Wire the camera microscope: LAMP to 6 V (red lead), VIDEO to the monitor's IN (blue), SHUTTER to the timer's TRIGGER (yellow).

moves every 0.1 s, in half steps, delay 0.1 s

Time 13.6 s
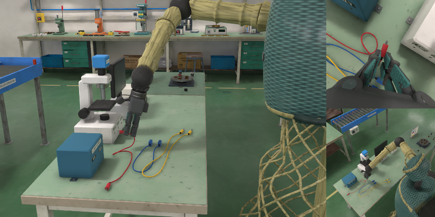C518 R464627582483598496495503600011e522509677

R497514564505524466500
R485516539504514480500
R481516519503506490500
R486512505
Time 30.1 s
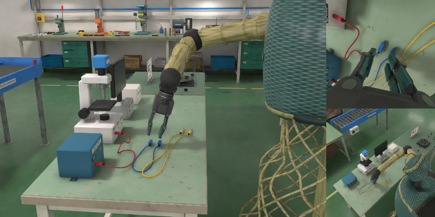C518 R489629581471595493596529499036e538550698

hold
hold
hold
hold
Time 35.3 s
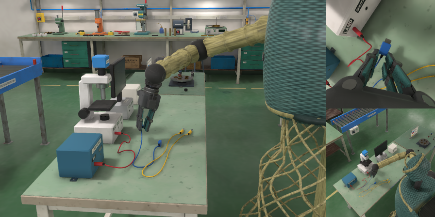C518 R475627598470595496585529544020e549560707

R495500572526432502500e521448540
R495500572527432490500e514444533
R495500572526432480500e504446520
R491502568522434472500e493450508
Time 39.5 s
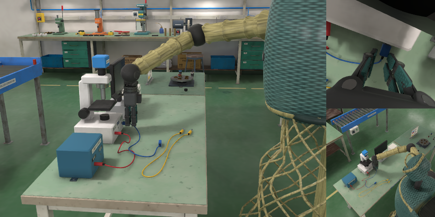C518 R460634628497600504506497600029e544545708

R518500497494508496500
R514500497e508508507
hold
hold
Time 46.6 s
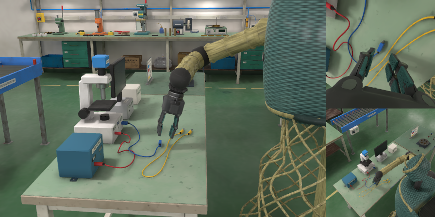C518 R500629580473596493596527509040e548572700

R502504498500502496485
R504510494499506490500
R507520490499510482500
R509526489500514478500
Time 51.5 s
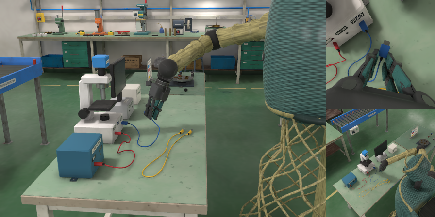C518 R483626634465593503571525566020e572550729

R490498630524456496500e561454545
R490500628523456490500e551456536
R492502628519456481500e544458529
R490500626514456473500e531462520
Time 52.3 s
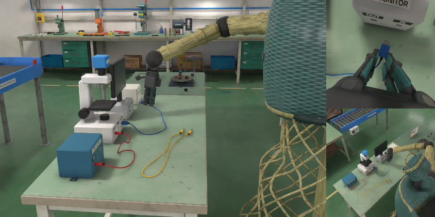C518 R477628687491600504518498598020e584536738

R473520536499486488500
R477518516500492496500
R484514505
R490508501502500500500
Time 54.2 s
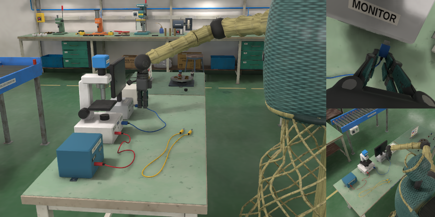C518 R469634693497600503511497599020e577539734

R488504499
R490502499
R490498499
R488498501500500502500
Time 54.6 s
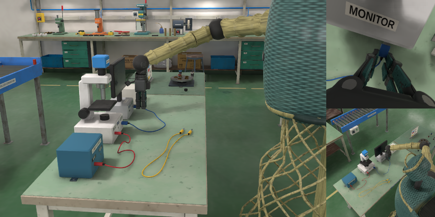C518 R467635693497600503511497599020e575539733

R482498501
R478498502502500504500
R474498504502500506500
R470500504
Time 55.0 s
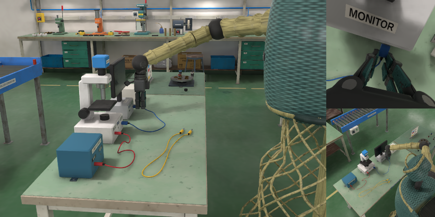C518 R466635693497600503510497599020e574539732

R466498503501500508500
R466498503
R470498502
hold
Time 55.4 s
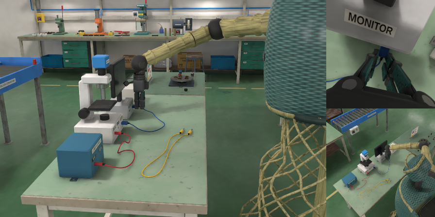C518 R465635693497600503510497599020e573539731

hold
R486496499500500504500
R498496498500500502500e508502505
R502498500
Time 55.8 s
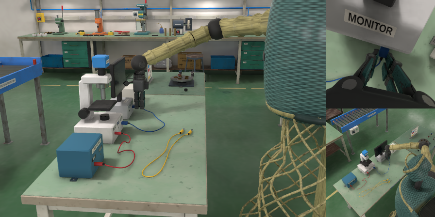C518 R465635693497600503511497599020e573539732

hold
hold
R498496498500500500520
hold
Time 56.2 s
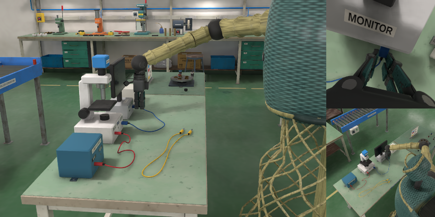C518 R465635693497600503511497599023e573539732

R502492500
R508488499500498502500
R511478493502500504500
R513472481502500506500
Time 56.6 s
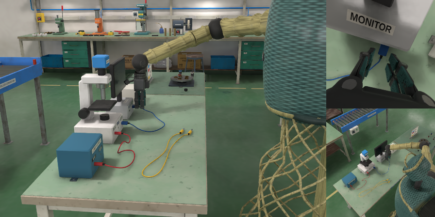C518 R466632693495600504511497599040e576538733

R509468457503498512500e513488509
R507470436506500521500e512496507
R498480414506500525500e500500500
R492490395504500524500e485508491
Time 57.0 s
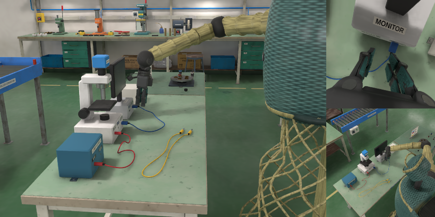C518 R468627683484598507511495599040e578536735

R485496383500498520500e464516477
R483500380497498512500e450516468
R485502381494500500500e435512457
R485502383493500489500e426510448
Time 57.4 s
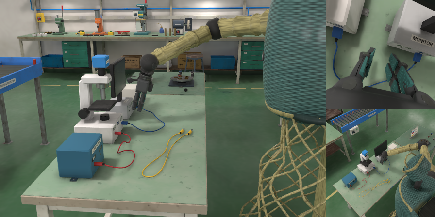C518 R464626655473596506511497599040e567539728

R484506389492500477500e418512438
R484510396492500469500e413510427
R484516417494500469500e427514432
R486522441496500476500e442518441
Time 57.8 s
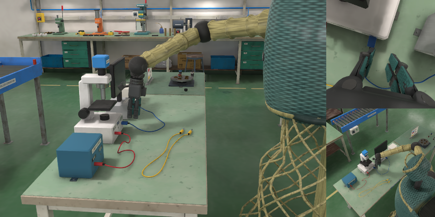C518 R461628633493600501511500599040e549542713

R488526467497500484500e467520461
R491522487
R494516498
R496510500500500500460
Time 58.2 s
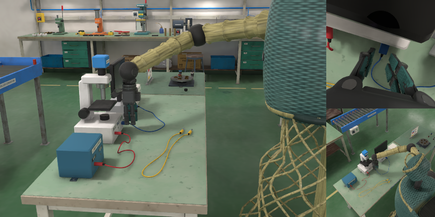C518 R459633629500600500511500599040e545545708

hold
hold
hold
hold
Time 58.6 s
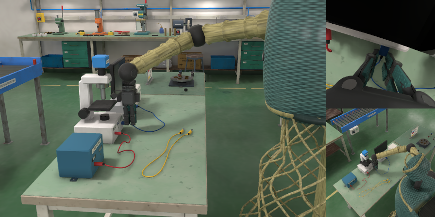C518 R458634628500600500511500599020e544545707

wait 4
R502500502
hold
hold
R494498502502500502500
R486498503
R478498502500500504500
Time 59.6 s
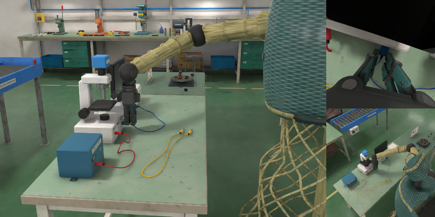C518 R458634628500600500510500599020e544545707

R472498504
R471498506502502506500
R471498506
R472498504
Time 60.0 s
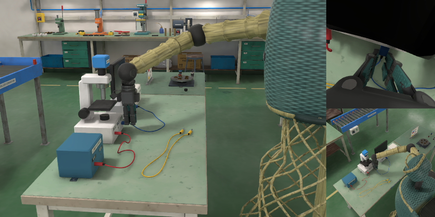C518 R458634628502600500511500599020e543545706

hold
R474498504
R486498503500500506500e504504504
R500498502500500504500e511506511
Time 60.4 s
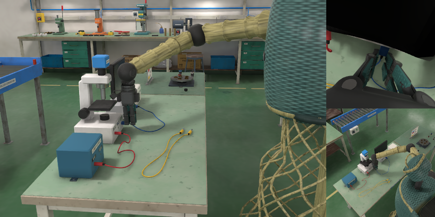C518 R458634628502600500511500599020e543545706

R502498502e507500509
R502498500
hold
R502498500
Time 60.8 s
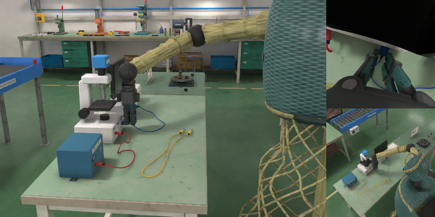C518 R458634628501600500511500599020e544545707

R502498500500500502520
R500498502
hold
R502494498
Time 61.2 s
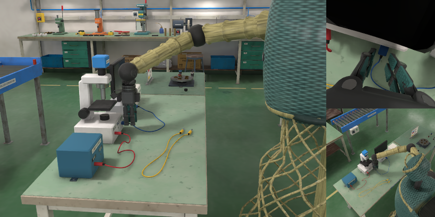C518 R458633629500600500511500599040e544545707

R506488494
R514476495500502504500
R526466496501510508500
R545462493499524516500e537490539
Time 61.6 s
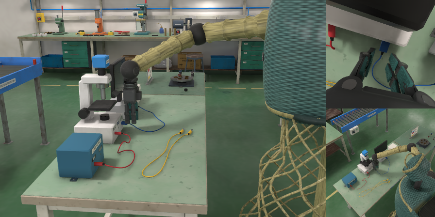C518 R461630628498600500513501599040e545543709

R559468486496536526500e552500550
R573482483494550530500e560510553
R580490480490560529500e559520547
R584496478484568523500e555530538
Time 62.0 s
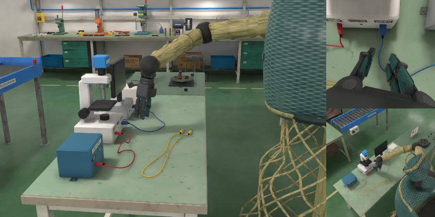C518 R474624625479598500542509590040e555542718

R588502479481570515500e550538530
R590504479480572504500e543542521
R590504479478572496500e535540515
R588504479479572490500e527536508
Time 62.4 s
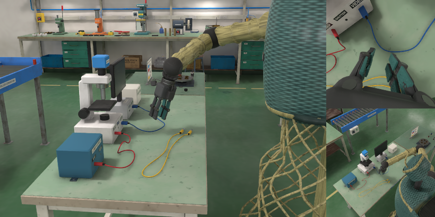C518 R496624620471596500583526549040e568552726

R590504477479572486500e524536504
R586506478483570485500e522538504
R578510482485564487500e520538500
R557510486491546491500e516530499
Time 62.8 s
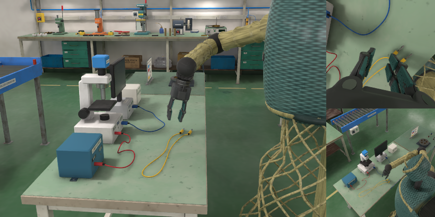C518 R515626616479598499598520497040e573560727

R533508490494526498500e512520499
R521508492496516500500e521544494
R517508493498514500500e535580487
R514512497498512498500e535578485
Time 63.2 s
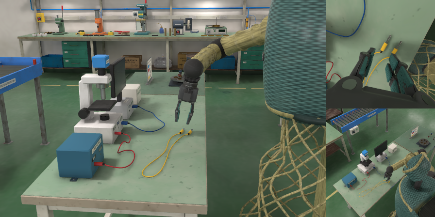C518 R520627614480598499597519482040e576566726

R508514499500508500500e527552492
R502512498e514526497
R502508498500500500500e506510498
hold
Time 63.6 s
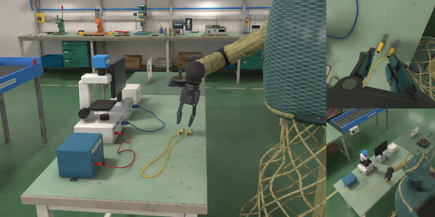C518 R522630614481598500596519477040e582578724

hold
hold
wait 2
R496504500500502496495
R490512499499506492500e497512492
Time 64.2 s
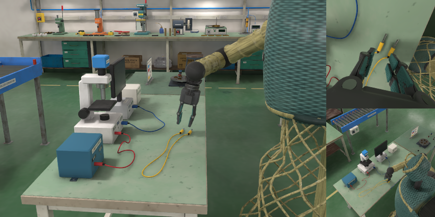C518 R522630614481598499596518477040e582578724

R484524497497510486500e497528484
R480534497495514482500e496536478
R478538498495514482500e494536475
R482538499497512484500e496530478
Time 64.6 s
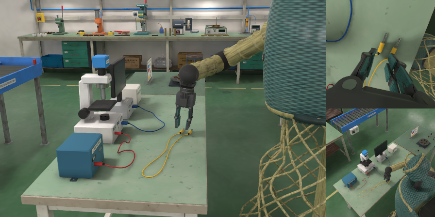C518 R518636614492600498595507469035e581585720

R490528497499506490500e497520486
R496518498500502496500
R498510500
R500506500
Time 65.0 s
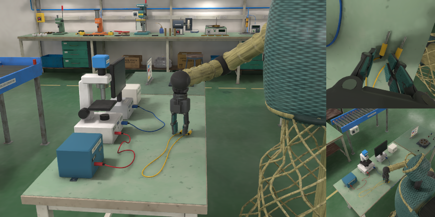C518 R516641614499600497594500465035e580588717

hold
R500500500
R500500500500500500490
R500500500500500500490
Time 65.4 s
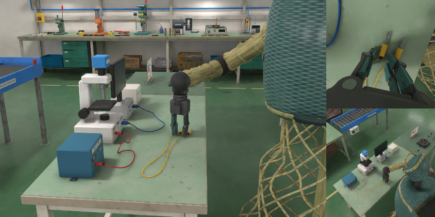C518 R516642614499600497594500465035e580588717

R500500500500500500490
R500498498500500500490
R500498498500500500490
R500500500500500500486
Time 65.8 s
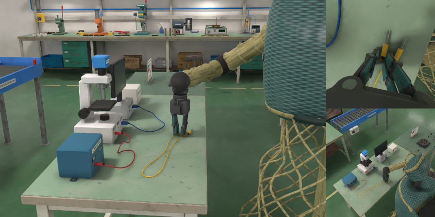C518 R516642614499600497594500465014e580587717

hold
hold
hold
hold
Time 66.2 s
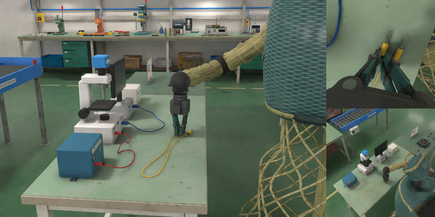C518 R516642614499600497594500465012e580587718

hold
hold
R500490500
R498478500e498498500
R496460498500496502500e494490502
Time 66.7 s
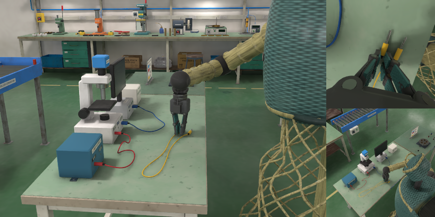C518 R516640614499600497594500465011e580587718

R492448497502490504500e486480503
R480442500503476510500e479470506
R468448500503460516500e479466508
R454464499506444523500e477464506
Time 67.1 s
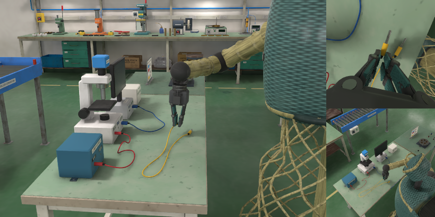C518 R513629614493600498597506478011e578583718

R442482500510432527500e480466504
R436492499514426525500e478466504
R436498499516424521500e476464502
R436500499519422513500e470462500
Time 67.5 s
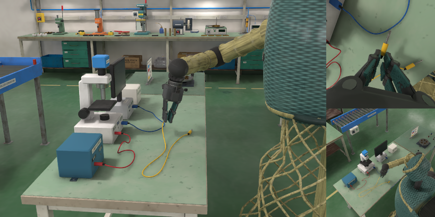C518 R498626614475597499590524537011e571574720

R438500499520422505500e462460493
R438498499520422496500e453458484
R438498499519422487500e446458476
R438500499516426477500e438458467
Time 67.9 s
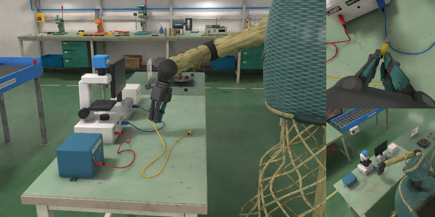C518 R485626614478598499554513583011e561565716

R438500499512432471500e435464459
R440498499508444473500e441472457
R448500502504460478500e451484458
R460500503501476486500
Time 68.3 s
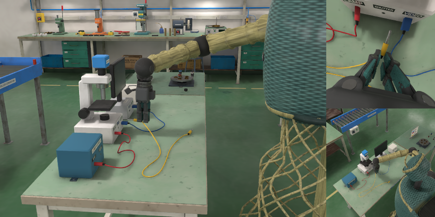C518 R473626614497600500519501598011e551559709

R472498502
R482500501500498500500
R490500501
hold
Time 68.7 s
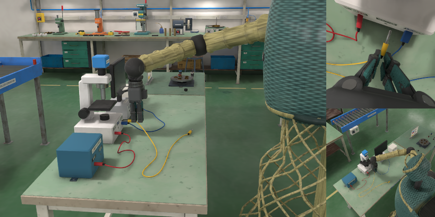C518 R467626614501600499512500599011e546558705

hold
hold
R498508496
R495516492502498500500
R495520492
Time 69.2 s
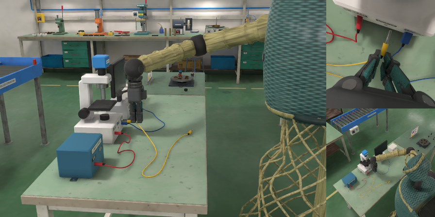C518 R467627614501600500512500599011e546558705

R495518492e497514490
R497518492
R496518494
R494514494
